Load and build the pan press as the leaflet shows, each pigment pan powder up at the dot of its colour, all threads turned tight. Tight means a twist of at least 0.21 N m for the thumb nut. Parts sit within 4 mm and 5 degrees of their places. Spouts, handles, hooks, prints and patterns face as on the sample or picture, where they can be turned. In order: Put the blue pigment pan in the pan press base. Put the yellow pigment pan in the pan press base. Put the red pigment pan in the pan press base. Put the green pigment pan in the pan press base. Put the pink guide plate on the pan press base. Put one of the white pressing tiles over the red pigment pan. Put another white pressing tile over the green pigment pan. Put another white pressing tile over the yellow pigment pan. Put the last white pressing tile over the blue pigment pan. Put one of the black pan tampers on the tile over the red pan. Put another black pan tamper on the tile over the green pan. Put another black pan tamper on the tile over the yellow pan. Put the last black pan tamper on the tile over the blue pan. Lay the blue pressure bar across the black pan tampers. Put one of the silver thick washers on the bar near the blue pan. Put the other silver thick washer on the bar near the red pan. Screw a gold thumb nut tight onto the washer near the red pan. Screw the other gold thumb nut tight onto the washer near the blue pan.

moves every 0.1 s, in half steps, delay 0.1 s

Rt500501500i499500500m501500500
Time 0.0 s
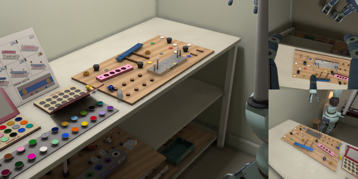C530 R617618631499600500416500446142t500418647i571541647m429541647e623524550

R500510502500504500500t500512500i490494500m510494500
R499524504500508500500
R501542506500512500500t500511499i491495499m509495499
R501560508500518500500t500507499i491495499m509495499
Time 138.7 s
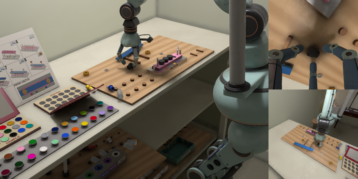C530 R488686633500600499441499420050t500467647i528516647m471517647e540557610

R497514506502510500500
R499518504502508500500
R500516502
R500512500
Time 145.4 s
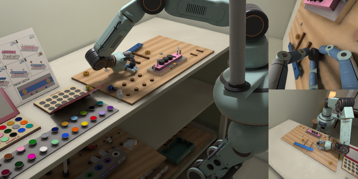C530 R489690634558544568471590467031t500479646i523512647m480511647e512598588

Ri498500500m499501500
R500502500
Rm501500500
Ri498500501
hold
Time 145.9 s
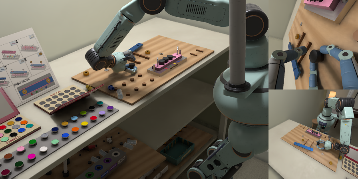C530 R489690634558544568471590466035t500475646i523512646m478513647e512598588

Ri498501501
Rt500494501i504504500m495503500
R500498502t500494500i505505499m494504499
Rt500495500i506506499m493505499
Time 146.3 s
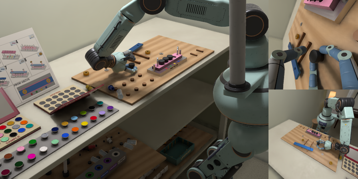C530 R489690634558544568471590466040t500471647i523513647m476514646e512598588

R500496500i506505500
R500494498495500505500m496503500
R502494500483500516500m499501500
R502490502474500522500i501501500m501499501
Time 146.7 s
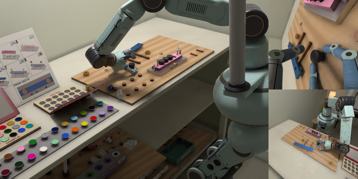C530 R489689634556551566467586462049t500469646i528517647m471517646e513593589

R502488500472500524500i499499500m502498501
R502490500472500526500i498498500
R502492502470500526500m502499500
R504490503470500524500
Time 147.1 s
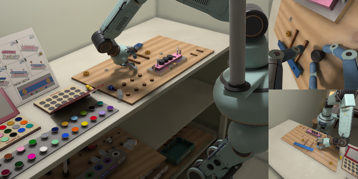C530 R489688634546570554454571447047t500469646i528517647m472516647e518581592

R504490503472500524500
R502490502472500524500
R502490500470500524500
R504492503470500526500
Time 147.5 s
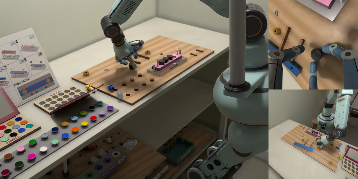C530 R489686634530589535442546432046t500469646i527516647m473516647e528566599

R504496503472500526500
R504498501470500524500
R504500501470500524500
R504500501470500524500
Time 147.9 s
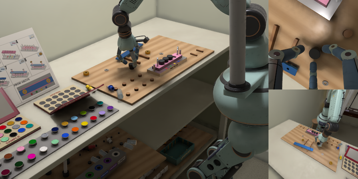C530 R489686634513598514436519425046t500469646i527516647m473516647e536559605

R504500501470500524500
R502498502479500519500
R500500502490500511500
hold
